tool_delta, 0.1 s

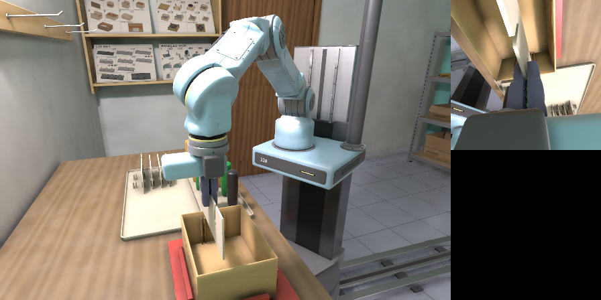R -31 249 446, 0 100 1, -96 0 -28, 2. Camera 427, -1 33 94, 100 2 0

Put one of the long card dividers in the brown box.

R503500509500500500498
